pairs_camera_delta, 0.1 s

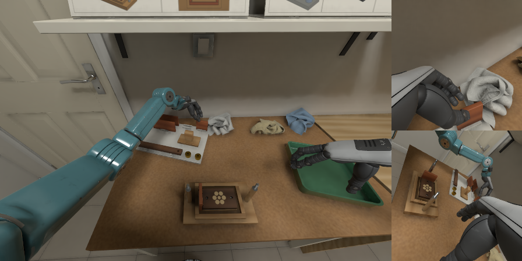R 316 113 328, 0 73 68, -81 -40 42, 96, tips 15 -12 123, 21 106 124, 4 106 125. L 17 -67 665, 53 71 48, -25 66 -71, 19, tips 15 -30 125, 21 -64 126, 4 -64 126. Base. Head 11 43. Camera 499, 0 -73 -68

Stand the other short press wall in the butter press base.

L: position x=+0 y=+9 z=+8 thumb thumb_x=+0 thumb_y=+0 thumb_z=+0 middle middle_x=+0 middle_y=+0 middle_z=+0 | base forward=+0 left=+0 turn_left=+0.0
